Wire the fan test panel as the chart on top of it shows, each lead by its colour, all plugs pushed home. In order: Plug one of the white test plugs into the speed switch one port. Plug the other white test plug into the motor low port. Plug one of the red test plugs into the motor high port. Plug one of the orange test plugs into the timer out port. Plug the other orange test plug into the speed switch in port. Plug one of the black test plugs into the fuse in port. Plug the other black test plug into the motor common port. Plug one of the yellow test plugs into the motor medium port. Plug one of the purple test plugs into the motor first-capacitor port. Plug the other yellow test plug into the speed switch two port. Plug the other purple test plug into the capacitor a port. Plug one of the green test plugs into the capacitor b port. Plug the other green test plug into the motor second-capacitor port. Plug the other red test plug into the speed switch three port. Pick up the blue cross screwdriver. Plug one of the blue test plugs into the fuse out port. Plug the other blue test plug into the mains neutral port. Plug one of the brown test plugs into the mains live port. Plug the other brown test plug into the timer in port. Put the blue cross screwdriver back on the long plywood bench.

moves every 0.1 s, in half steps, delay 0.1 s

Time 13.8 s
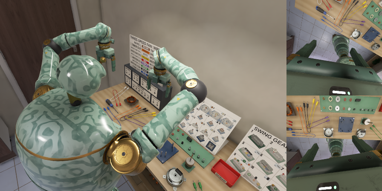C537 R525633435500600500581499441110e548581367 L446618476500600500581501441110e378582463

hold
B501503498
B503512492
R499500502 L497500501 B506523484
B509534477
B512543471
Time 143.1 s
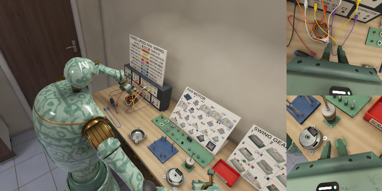C537 R580719352497576564600500504023e510684324 L477694514532592525562500422022e399647534

L399500529490500517500
L402500528490500515500
L416500522492500512500
L437500516494500508500
L465500508
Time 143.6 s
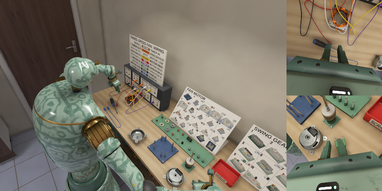C537 R580719352497576564600500504023e510684324 L454694520521596517562500422022e375644536

hold
L499500502
hold
R500508500
R504540506500498500500 L498498499
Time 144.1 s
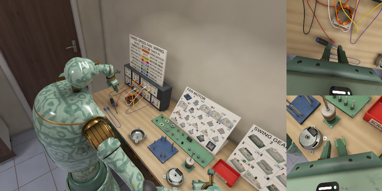C537 R581719352497577564600500504023e510684324 L450694521519597516562500422022e370644535

R506568512500496500500
R505560509
R501536503
R499516502
R497516501497500501478
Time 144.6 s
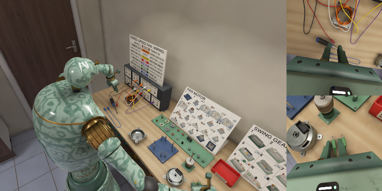C537 R582730354497576565600499506022e512686329 L449694521520597516562500422022e370644535

hold
hold
hold
hold
hold
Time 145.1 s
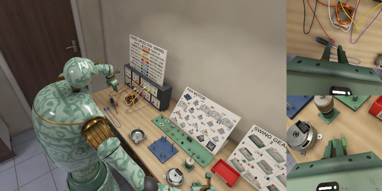C537 R582730354497576564600499506011e512686329 L449694521520597516562500422022e370644535

R499486502
R501452503
R504412500503508499500
R504394497504514500500
R506390496504520500500e492474465
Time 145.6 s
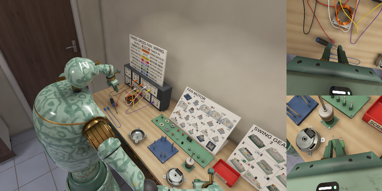C537 R582718354499577564600500502011e511684325 L450694521519597516562500422022e370644535

R510390498506524501500e493472468
R510390498506526501500e496468467
R510390498504526500500e499464471
R510390498505524498500e501462474
R510390498507524499500e505458476
